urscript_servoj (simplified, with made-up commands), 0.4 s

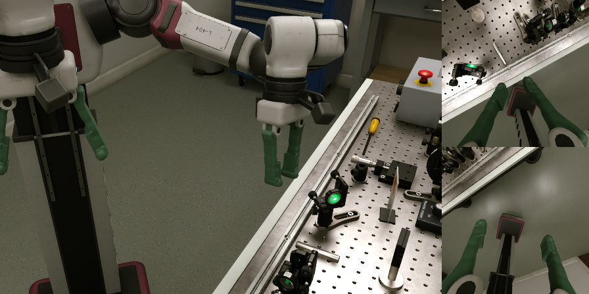R joints 105 1 18 -157 115 -153, 525 45 267, 0 0 -100, 0 -100 0, 100. L joints 36 62 86 -115 109 -139, 471 378 142, 24 -6 -97, 52 -84 18, 30. Torso joints 767. Camera 1044 104 582, -81 24 -53, 28 96 1
right: servoj([1.8358, 0.0134, 0.3087, -2.7384, 2.0125, -2.6645])
right: rq_move(0)
left: servoj([0.6333, 1.0843, 1.4964, -2.0066, 1.8939, -2.4252])
left: rq_move(178)
set_torso([0.767])

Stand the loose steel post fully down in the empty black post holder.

right: servoj([1.8283, 0.0125, 0.3272, -2.7381, 2.0236, -2.6595])
left: servoj([0.7238, 0.9008, 1.1694, -2.3819, 1.8864, -2.4911])
